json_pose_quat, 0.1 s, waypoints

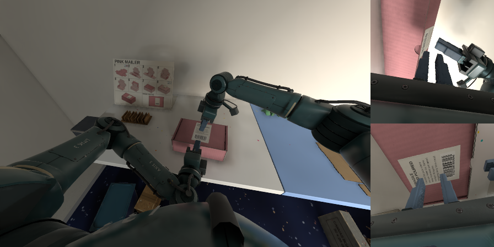R 522 34 118, 1 21 -98, -100 3 0, 30. L 413 40 110, 99 -3 -16, 16 3 99, 13. Base. Head 13 42. Camera 110 19 495, 72 17 -67, 23 -97 0
{"right": {"position": [0.522, 0.034, 0.118], "rotation": [0.077, -0.693, 0.714, 0.072], "gripper": 0.030}, "left": {"position": [0.413, 0.040, 0.110], "rotation": [0.473, 0.537, 0.540, 0.444], "gripper": 0.013}, "base": [0.000, 0.000, 0.000], "head": [0.228, 0.734]}

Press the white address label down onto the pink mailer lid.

{"right": {"position": [0.494, 0.035, 0.115], "rotation": [0.071, -0.696, 0.710, 0.074]}, "left": {"position": [0.414, 0.040, 0.109], "rotation": [0.476, 0.535, 0.537, 0.446], "gripper": 0.014}, "base": [0.000, 0.001, 0.001], "head": [0.231, 0.732]}
